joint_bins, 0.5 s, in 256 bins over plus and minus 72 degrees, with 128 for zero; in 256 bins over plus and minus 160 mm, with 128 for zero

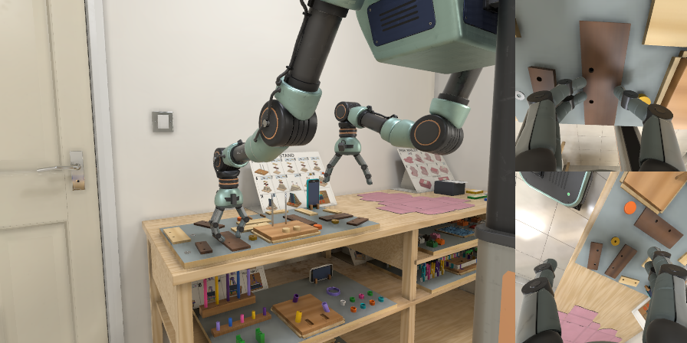R joints 11 -9 101 -9 -111 -32, 466 -192 187, 0 0 -100, 87 50 0, 126, tips 0 -75 146, 12 74 147, -12 74 147. L joints 25 -1 54 -1 -79 88, 541 231 40, 0 0 -100, -5 -100 0, 39, tips 0 27 145, 12 -29 146, -12 -29 146. Torso joints 870. Base. Camera -283 613 326, 86 -50 -10, -51 -86 -2

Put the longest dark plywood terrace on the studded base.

128 128 129 128 128 128 255 128 128 128 128 128 128 128 128 128 115 127 165 127 105 103 49 128 124 127 128 131 127 128 131 127 128 128 128 128
